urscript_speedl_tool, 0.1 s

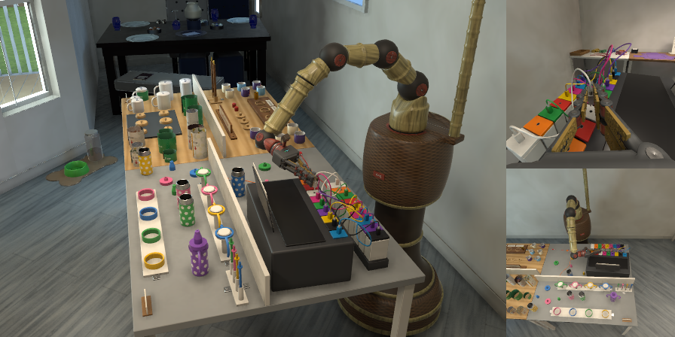R 202 880 1592, 60 21 -77, -79 0 -61, 11. Base. Camera 1102, -1 47 89, 100 1 0

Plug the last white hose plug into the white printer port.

speedl(in_tool([-0.016, -0.002, -0.002, 0.00, 0.00, 0.00]), a=5)
rq_move(254)
set_base([0.000, 0.000, 0.00])
